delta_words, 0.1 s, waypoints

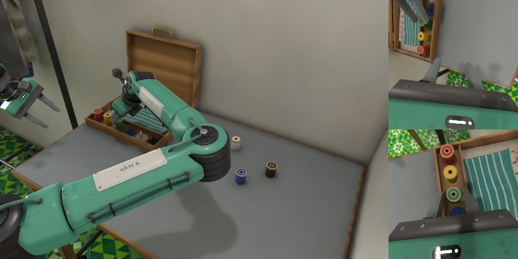R -263 607 863, -50 81 30, 52 0 86, 40. L -445 534 760, 44 86 26, -45 47 -76, 51. Base. Camera 676, 0 61 79, 100 0 0

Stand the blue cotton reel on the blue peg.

R right 12 up 15 near 8 open 3 L right 0 B500500501
